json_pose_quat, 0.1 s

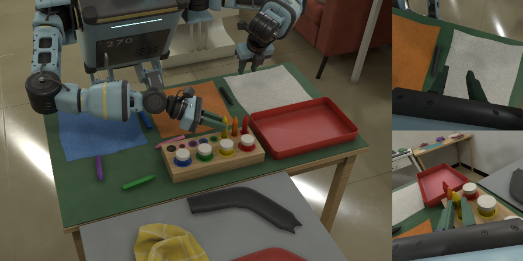R 599 136 855, 40 85 -34, 90 -43 1, 15. L 387 316 870, -34 0 -94, 0 100 -1, 37. Base. Camera 1518 -304 1731, -70 27 -67, 35 94 1
{"right": {"position": [0.599, 0.136, 0.855], "rotation": [0.306, -0.689, -0.440, -0.488], "gripper": 0.015}, "left": {"position": [0.387, 0.316, 0.870], "rotation": [0.175, -0.003, -0.985, 0.003], "gripper": 0.037}, "base": [0.000, 0.000, 0.000]}

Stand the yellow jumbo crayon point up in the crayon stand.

{"right": {"position": [0.599, 0.136, 0.850], "gripper": 0.010}}
